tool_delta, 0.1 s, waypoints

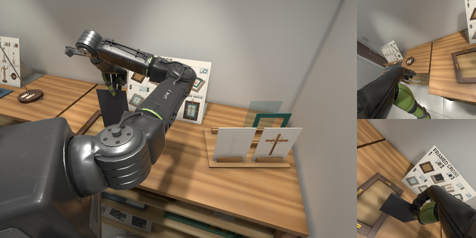R -258 408 647, 1 98 -20, 24 20 95, 0, tips 15 39 124, 23 53 125, 6 54 125, -10 43 56, -22 41 51. L -602 318 484, 0 100 0, 31 0 -95, 96, tips 15 12 123, 21 -106 124, 4 -106 125, -13 -107 122, -28 -104 102. Base. Camera 630, 0 65 76, 100 0 0

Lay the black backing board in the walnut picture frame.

R549491504502500502500t501513495i498493497m500495498r500499500l501500501 L501501498500500500500 B500500500
